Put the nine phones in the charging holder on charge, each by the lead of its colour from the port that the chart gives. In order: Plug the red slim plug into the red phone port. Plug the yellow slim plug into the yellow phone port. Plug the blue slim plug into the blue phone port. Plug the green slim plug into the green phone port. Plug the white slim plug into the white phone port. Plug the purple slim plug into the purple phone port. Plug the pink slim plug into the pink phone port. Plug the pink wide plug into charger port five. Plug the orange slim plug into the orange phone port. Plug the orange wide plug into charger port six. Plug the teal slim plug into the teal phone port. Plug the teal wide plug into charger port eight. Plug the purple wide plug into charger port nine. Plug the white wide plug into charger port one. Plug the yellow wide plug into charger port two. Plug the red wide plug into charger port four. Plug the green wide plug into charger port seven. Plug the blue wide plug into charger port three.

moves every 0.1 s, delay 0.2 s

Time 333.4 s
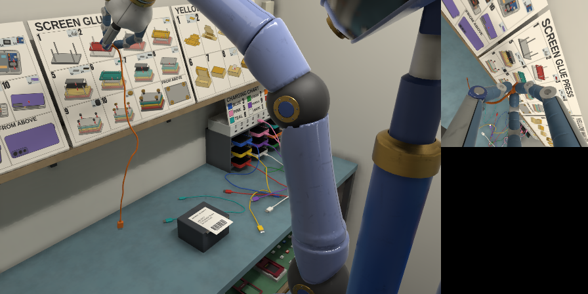C526 R438535453443565551533462586010t500486646i509505643m487507647e527546387

hold
hold
hold
hold
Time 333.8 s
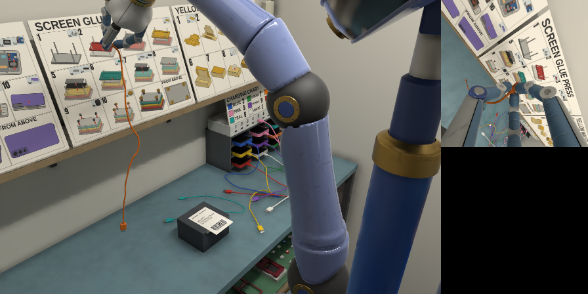C526 R438535453443565551533462586010t500486646i509505643m488507646e527546387

hold
hold
hold
hold
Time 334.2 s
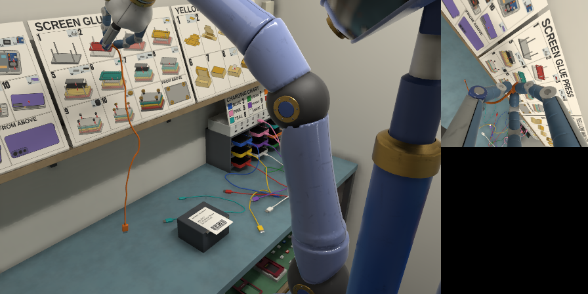C526 R438535453443565551533462586010t500486646i509505643m488507646e527546387

hold
hold
hold
hold
